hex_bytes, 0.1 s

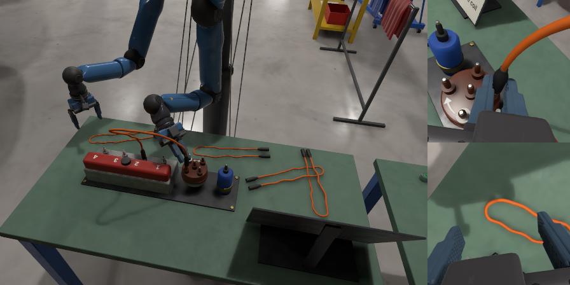R -529 829 976, 0 100 -1, 72 1 69, 94. L -81 756 698, 52 58 -63, -77 0 -63, 16. Base. Camera 930, 2 70 72, 100 -3 0

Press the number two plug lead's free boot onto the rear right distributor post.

8008008008008008000007BB7F7838800800800FFF800800800
